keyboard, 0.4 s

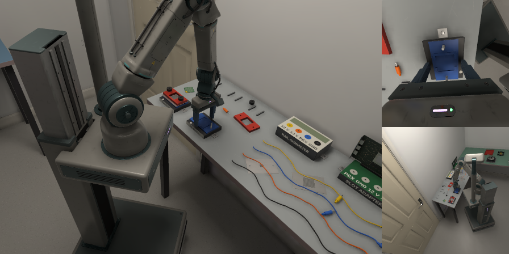R 84 774 924, 1 100 0, -79 1 -62, 77. Base. Camera 1617, 2 66 75, 100 -4 0

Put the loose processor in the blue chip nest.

> a10 r50 w44 q10
